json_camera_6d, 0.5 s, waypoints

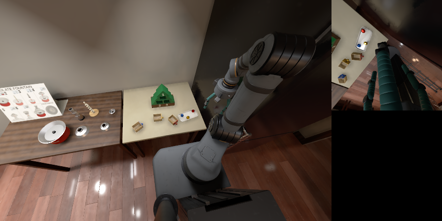R 312 -23 742, 0 54 84, 100 -4 2, 103. Camera 1725, 0 -55 -84
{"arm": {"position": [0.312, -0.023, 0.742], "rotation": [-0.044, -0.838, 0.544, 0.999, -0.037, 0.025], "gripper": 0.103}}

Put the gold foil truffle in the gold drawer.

{"arm": {"position": [0.250, -0.068, 0.775], "rotation": [0.571, -0.690, 0.444, 0.821, 0.480, -0.309], "gripper": 0.047}}
